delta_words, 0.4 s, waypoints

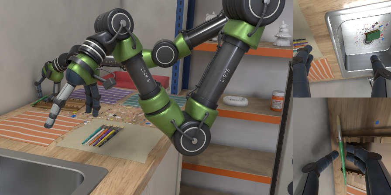R -408 394 1367, -36 92 12, 91 38 -18, 15, tips 0 -17 146, 12 16 147, -12 15 146. L -164 267 772, -24 97 7, -50 -6 -86, 126, tips 0 75 145, 12 -74 147, -12 -74 147. Base. Camera 1330, 1 27 96, 100 -5 0

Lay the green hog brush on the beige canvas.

R down 1 close 15t500510499i500491499m500493500 L right 0 tipaway 0 B500500500
